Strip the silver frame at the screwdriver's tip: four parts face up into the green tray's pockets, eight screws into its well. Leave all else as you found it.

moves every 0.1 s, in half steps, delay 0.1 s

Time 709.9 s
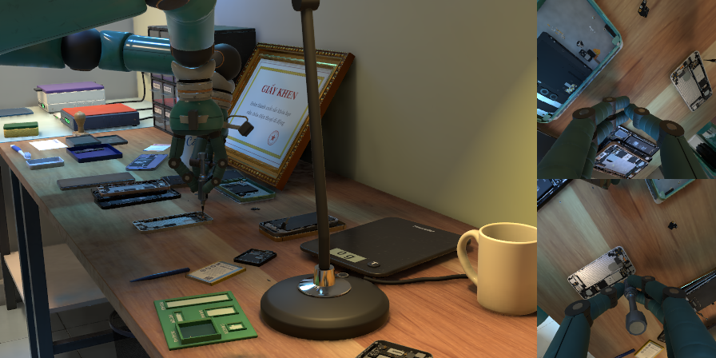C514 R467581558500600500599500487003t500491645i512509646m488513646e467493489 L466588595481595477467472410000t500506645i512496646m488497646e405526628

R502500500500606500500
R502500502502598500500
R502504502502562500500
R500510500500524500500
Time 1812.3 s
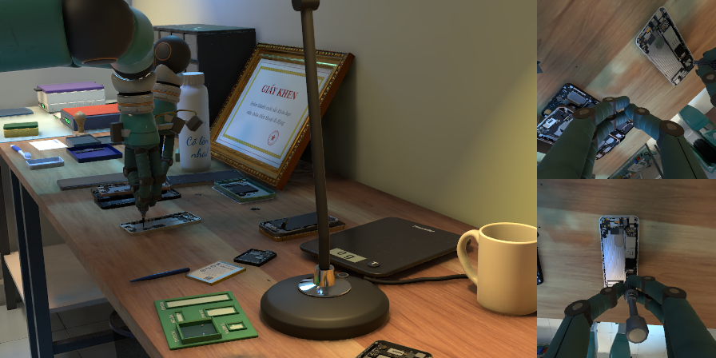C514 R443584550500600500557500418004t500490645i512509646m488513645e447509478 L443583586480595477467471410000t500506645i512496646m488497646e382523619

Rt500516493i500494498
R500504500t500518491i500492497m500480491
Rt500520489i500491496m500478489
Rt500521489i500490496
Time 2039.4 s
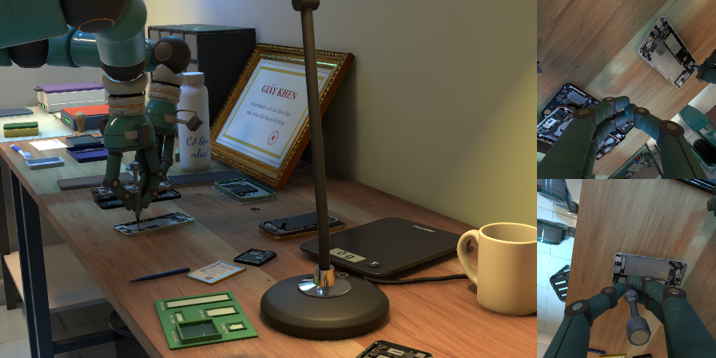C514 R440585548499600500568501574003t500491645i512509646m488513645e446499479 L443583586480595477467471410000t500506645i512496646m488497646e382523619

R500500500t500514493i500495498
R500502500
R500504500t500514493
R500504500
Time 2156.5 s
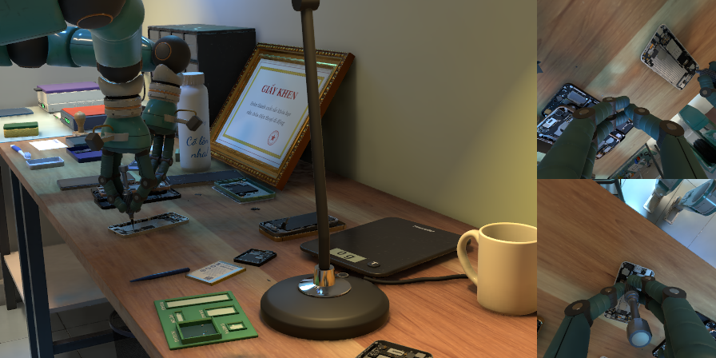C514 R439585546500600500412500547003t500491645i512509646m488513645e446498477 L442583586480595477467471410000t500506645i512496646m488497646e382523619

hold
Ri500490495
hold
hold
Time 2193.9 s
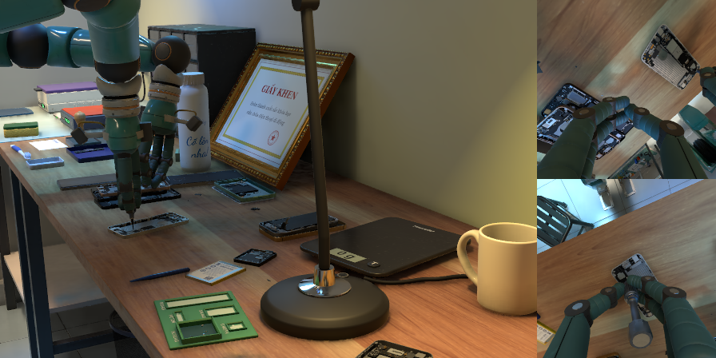C514 R438585546500600500485500599003t500491645i512509646m488513645e444493479 L442583586480595477467471410000t500506645i512496646m488497646e382523619

hold
R500500498
R500496498
R502494500
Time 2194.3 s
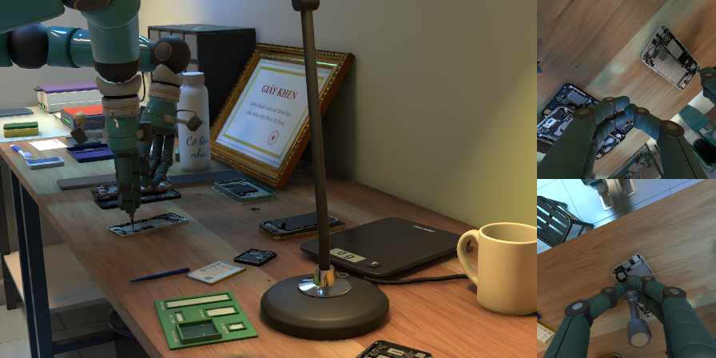C514 R438585546500600500485500599003t500491645i512509646m488513646e444493479 L443583586480595477467471410000t500506645i512496646m488497646e382523619

R502496500t500515492i500495498m500481491
R500500500t500514494i500496499m500482492
R500504500
R500504500t500514493
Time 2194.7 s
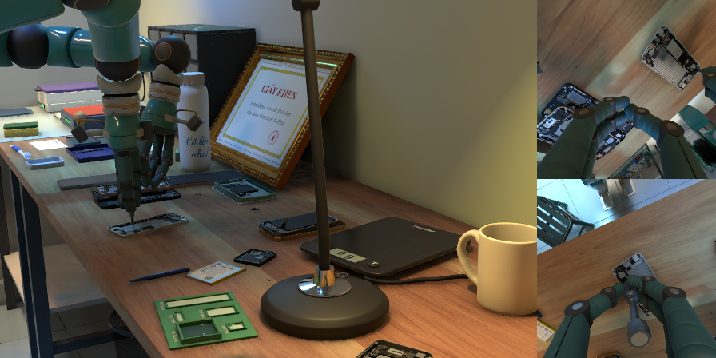C514 R438585546500600500485500599004t500490645i512509646m488513646e444493479 L443583586480595477467471410000t500506645i512496646m488497646e382523619

R500504500
R500504500
R500504500
hold
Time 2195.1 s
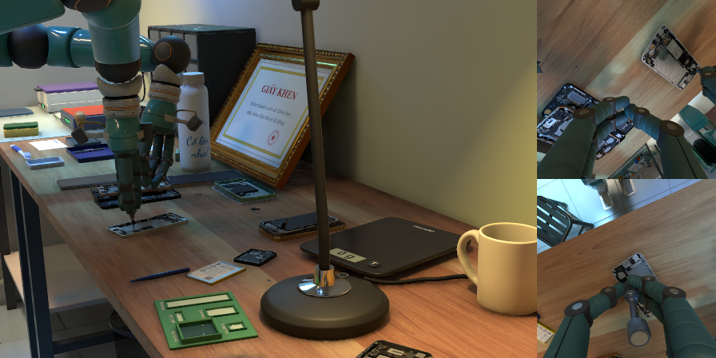C514 R438585546500600500485500599004t500490645i512509646m488513646e444493479 L443583586480595477467471410000t500506645i512496646m488497646e382523619

hold
Rt500517492i500494497m500481491
Rt500519491i500492497m500479490
Rt500521489i500490496m500478489
Rm500477489
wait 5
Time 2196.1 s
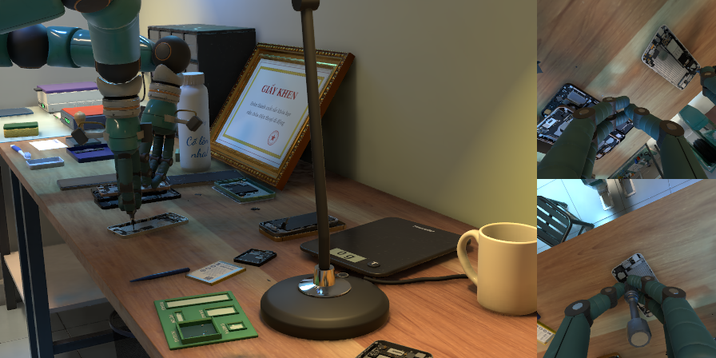C514 R438585546500600500485500599003t500491645i512509646m488513645e444493479 L442583586480595477467471410000t500506645i512496646m488497646e382523619

R500498500
R500494500
R500494500t500518491i500492497m500479490
R498496498t500514493i500496498m500482492
R498500498
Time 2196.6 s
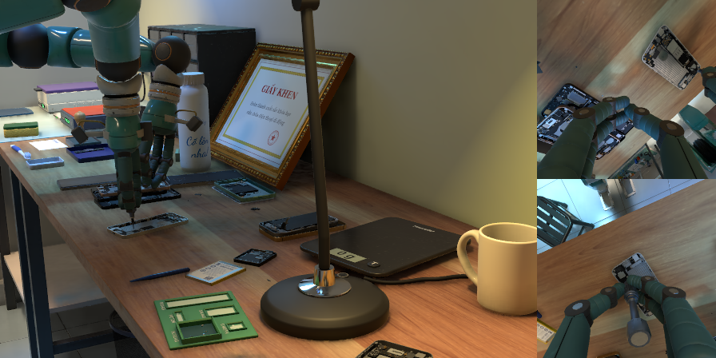C514 R438584546500600500485500599003t500490645i512509646m488513646e444493479 L443583586480595477467471410000t500506645i512496646m488497646e382523619

R500502500
R500504500
R500504500
R500504500
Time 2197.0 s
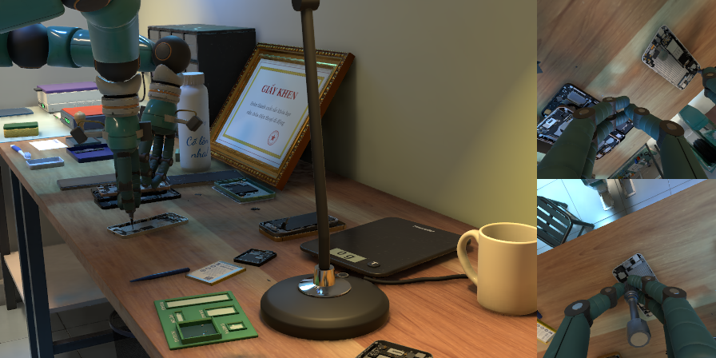C514 R438585546500600500485500599004t500490645i512509646m488513646e444493479 L443583586480595477467471410000t500506645i512496646m488497646e382523619

R500504500
Rt500516492i500494498m500481491
R500504500t500518491i500493497m500480490
Rt500520489i500491496m500478489
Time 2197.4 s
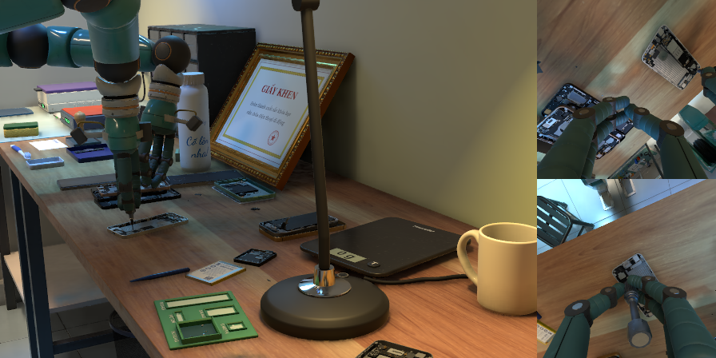C514 R438585546500600500485500599004t500490645i512509646m488513645e444493479 L442583586480595477467471410000t500506645i512496646m488497646e382523619

Rt500521489i500490496m500477489
hold
hold
hold
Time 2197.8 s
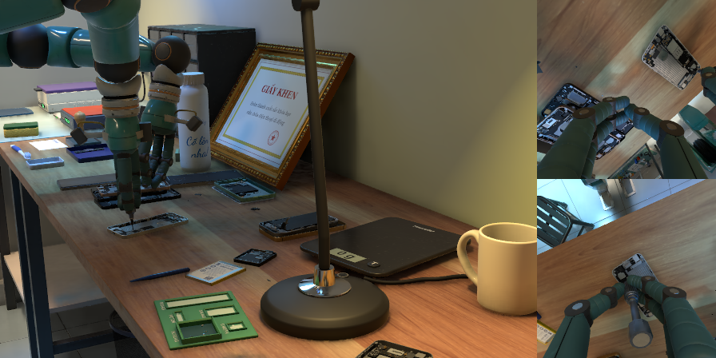C514 R438585546500600500485500599003t500491645i512509646m488513645e444493479 L442583586480595477467471410000t500506645i512496646m488497646e382523619

hold
hold
hold
hold
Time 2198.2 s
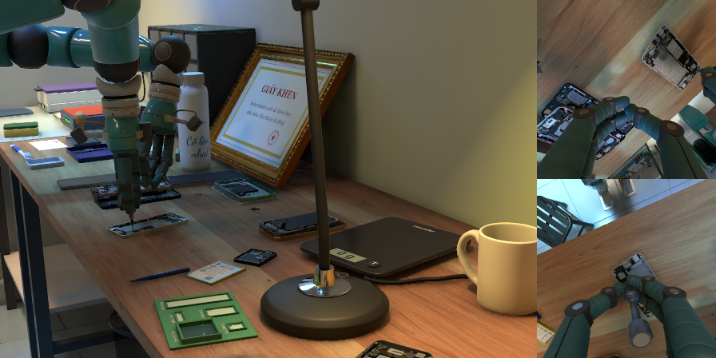C514 R438585546500600500485500599003t500491645i512509646m488513645e444493479 L442583586480595477467471410000t500506645i512496646m488497646e382523619

hold
hold
R500504500500494500500
R502504498500470500500e500500500
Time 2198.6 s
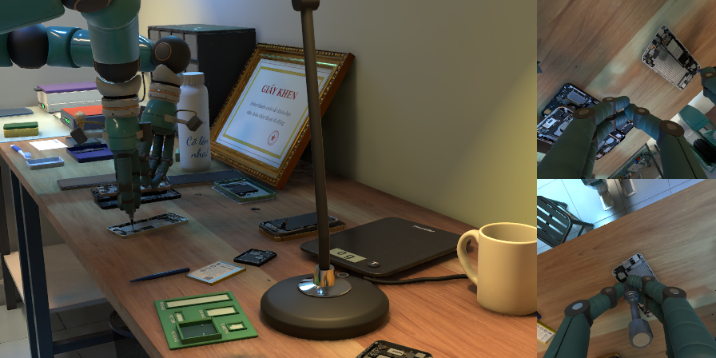C514 R438585546500600500484500599003t500491645i512509646m488513645e444493479 L442583586480595477467471410000t500506645i512496646m488497646e382523619

R502504498500444500500
R502504498498420500500
R502504498498406500500e504512497
R504504499498400500500
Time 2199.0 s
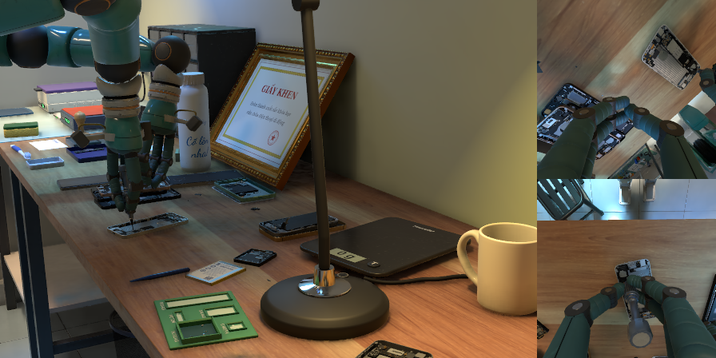C514 R438585546500600500436500577003t500491645i512509646m488513645e445495478 L442583586480595477467471410000t500506645i512496646m488497646e382523619

R504504499500400500500e504506497
R504504499500398500500
R502504500498404500500
R502504500498440500500
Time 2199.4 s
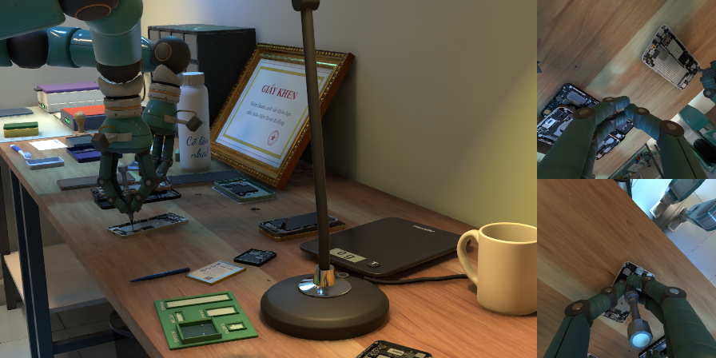C514 R439585546500600500401500516003t500491645i512509646m488513645e445497477 L442583586480595477467471410000t500506645i512496646m488497646e382523619

R500504500500478500500
R500504500500496500500
hold
hold
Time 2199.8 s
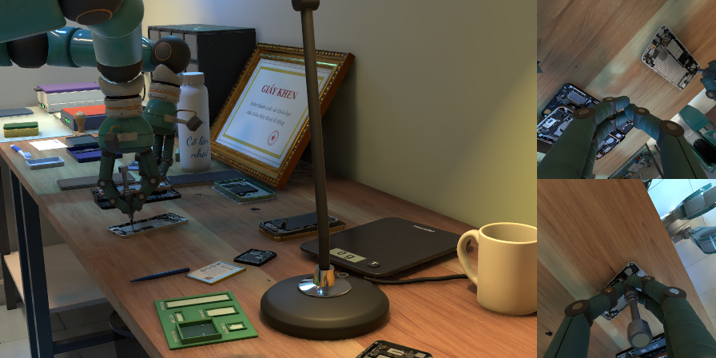C514 R439585546500600500400500506003t500491645i512509646m488513645e445497477 L442583586480595477467471410000t500506645i512496646m488497646e382523619

hold
hold
hold
hold
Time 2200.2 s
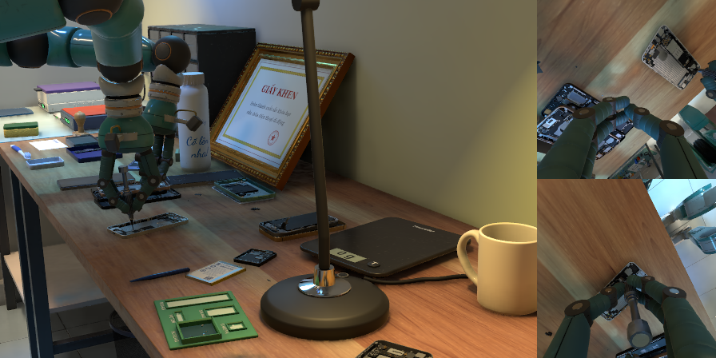C514 R439585546500600500400500506003t500491645i512509646m488513645e445497477 L442583586480595477467471410000t500506645i512496646m488497646e382523619

hold
hold
hold
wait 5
R500504500500472500500
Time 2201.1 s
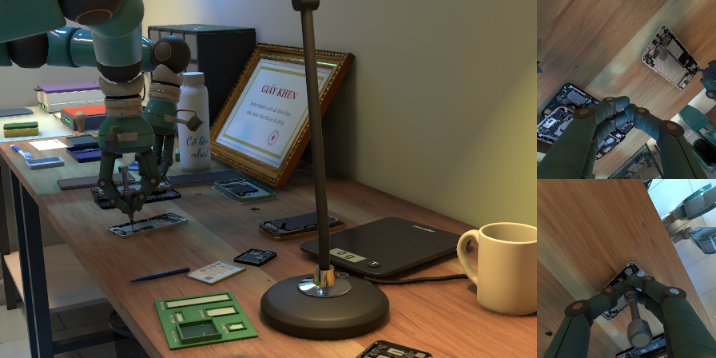C514 R439585546500600500400500506003t500491645i512509646m488513645e445497477 L442583586480595477467471410000t500506645i512496646m488497646e382523619

R502504500500440500500e500502502
R502504500498418500500
R502504502498406500500
R500504502500400500500e502510500
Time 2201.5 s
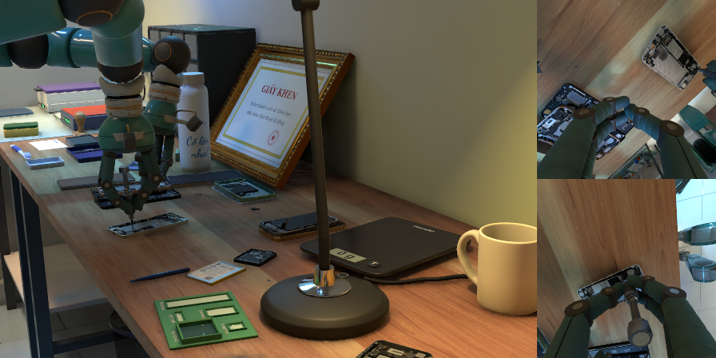C514 R440585546500600500412500453003t500491645i512509646m488513645e446498477 L442583586480595477467471410000t500506645i512496646m488497646e382523619

R500504502500398500500
R500504502498398500500
R500504502498406500500e501506504
R500504502500440500500
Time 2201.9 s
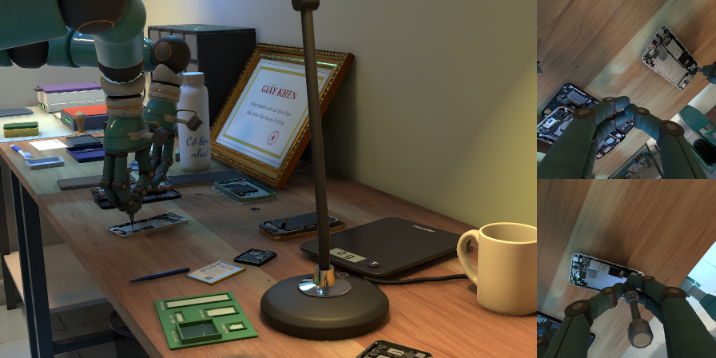C514 R440585547500600500465500406003t500491645i512509646m488513645e446500477 L442583586480595477467471410000t500506645i512496646m488497646e382523619

R500504500500476500500
hold
hold
hold
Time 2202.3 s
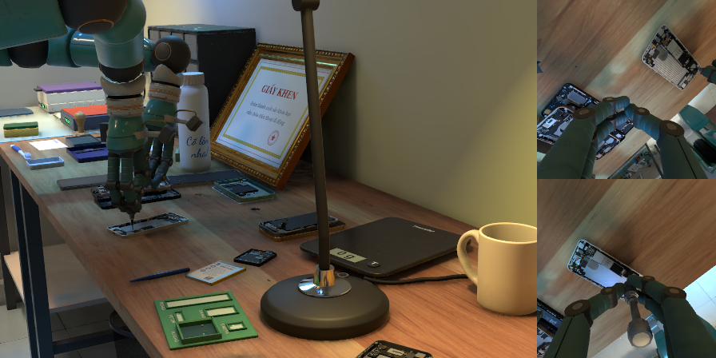C514 R440585547500600500475500403003t500491645i512509646m488513645e446500477 L442583586480595477467471410000t500506645i512496646m488497646e382523619

hold
hold
hold
hold
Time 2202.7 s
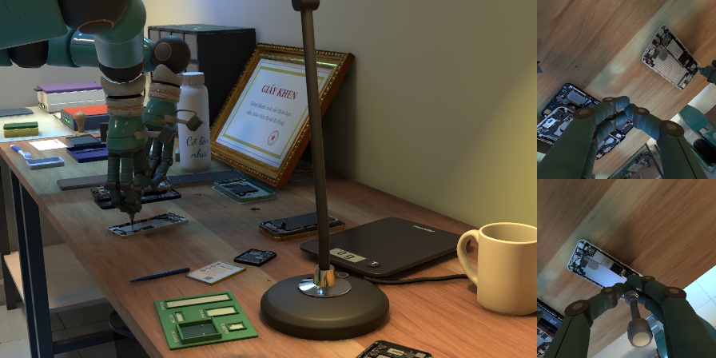C514 R440585547500600500475500403003t500491645i512509646m488513645e446500477 L442583586480595477467471410000t500506645i512496646m488497646e382523619

hold
hold
hold
hold
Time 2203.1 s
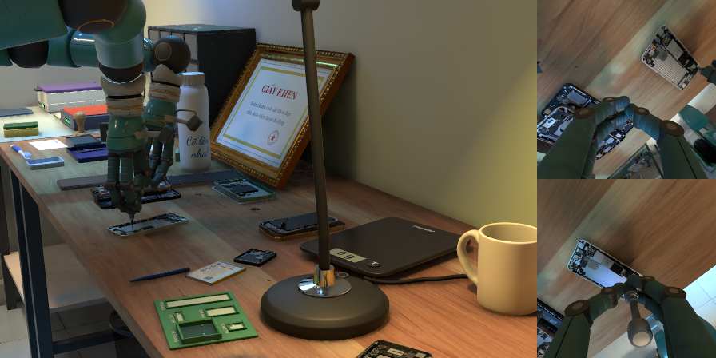C514 R440585547500600500475500403003t500491645i512509646m488513645e446500477 L442583586480595477467471410000t500506645i512496646m488497646e382523619

hold
hold
R500502500
R500500500
